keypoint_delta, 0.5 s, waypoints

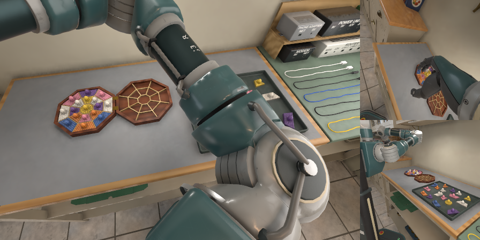R -346 251 104, 0 100 0, -77 0 63, 62, tips 15 8 124, 24 83 126, 6 86 125, -10 40 66, -21 39 60. Base. Head -46 57. Camera 1344, 0 84 54, 100 0 0

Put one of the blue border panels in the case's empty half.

R575530596485500522511500478t500511500i500489500m500486500r500500500l500500500 B500500500 E500500
